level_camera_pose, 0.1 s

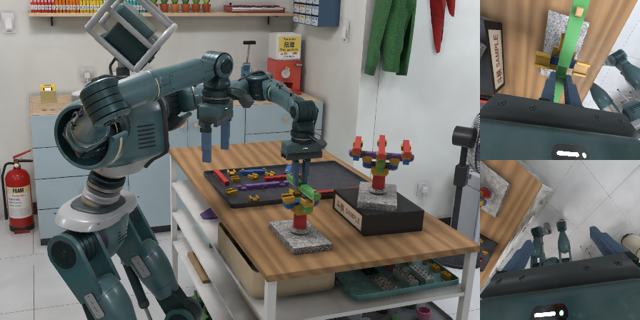R -50 408 1411, 0 100 0, -33 0 -95, 110. L 187 575 1678, 0 100 0, -95 0 -32, 17. Base. Camera 1551, 1 29 96, 100 -2 0
R488602603500600500467500405110 L547644669500600500405500468017 B500500500

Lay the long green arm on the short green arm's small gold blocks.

R487602603 L547644669500600499405500468014
